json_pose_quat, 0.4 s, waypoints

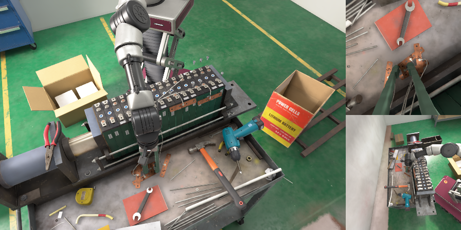R 715 310 20, 14 4 -99, 44 -90 2, 23. Camera 1012 530 825, -56 -24 -80, -37 93 -1
{"arm": {"position": [0.715, 0.310, 0.020], "rotation": [0.004, -0.971, -0.227, -0.072], "gripper": 0.023}}

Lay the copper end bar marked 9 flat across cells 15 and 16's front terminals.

{"arm": {"position": [0.716, 0.311, 0.018], "rotation": [0.006, -0.971, -0.227, -0.072], "gripper": 0.000}}
